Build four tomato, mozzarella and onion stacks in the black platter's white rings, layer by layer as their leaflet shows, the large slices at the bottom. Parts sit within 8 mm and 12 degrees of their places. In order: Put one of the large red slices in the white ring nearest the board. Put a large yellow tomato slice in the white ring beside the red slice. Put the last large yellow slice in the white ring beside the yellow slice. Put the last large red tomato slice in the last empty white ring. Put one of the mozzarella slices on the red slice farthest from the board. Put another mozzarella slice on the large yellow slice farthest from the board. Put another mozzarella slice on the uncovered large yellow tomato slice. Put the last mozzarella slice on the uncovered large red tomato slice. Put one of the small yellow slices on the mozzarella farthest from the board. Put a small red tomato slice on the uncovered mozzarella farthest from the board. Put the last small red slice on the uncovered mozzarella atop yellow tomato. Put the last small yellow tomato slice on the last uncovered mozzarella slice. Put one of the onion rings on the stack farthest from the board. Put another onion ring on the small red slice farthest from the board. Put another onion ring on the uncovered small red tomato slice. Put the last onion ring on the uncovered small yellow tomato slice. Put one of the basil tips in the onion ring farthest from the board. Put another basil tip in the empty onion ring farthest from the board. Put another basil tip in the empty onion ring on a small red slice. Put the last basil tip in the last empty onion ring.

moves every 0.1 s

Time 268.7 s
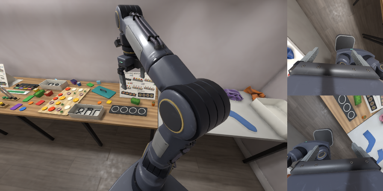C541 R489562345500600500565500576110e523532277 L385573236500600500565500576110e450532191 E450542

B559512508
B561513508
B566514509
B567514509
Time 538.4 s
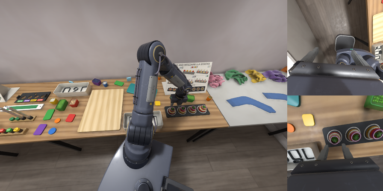C552 R563661350500600500600500501052e507548339 L390570200500600500535500594110e463529179 E430552

R509459487
R511460484
R512465483
R512472483
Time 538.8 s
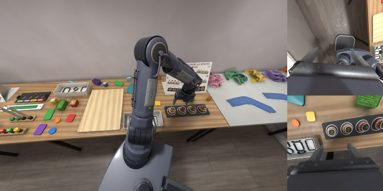C552 R567644344500600500600500501080e506539328 L390570200500600500535500594110e463529179 E430552

R510481486
R507488490
R504494494
hold
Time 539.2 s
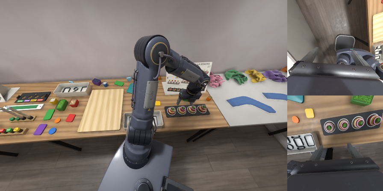C552 R570638340500600500600500501080e506537324 L390570200500600500535500594110e463529179 E430552

hold
hold
hold
hold
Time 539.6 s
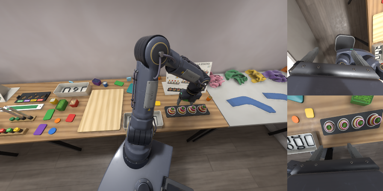C552 R570638340500600500600500501080e506537324 L390570200500600500535500594110e463529179 E430552

hold
hold
hold
hold
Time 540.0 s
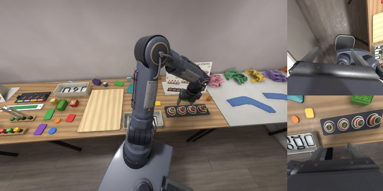C552 R570638340500600500600500501080e506537324 L390570200500600500535500594110e463529179 E430552

done
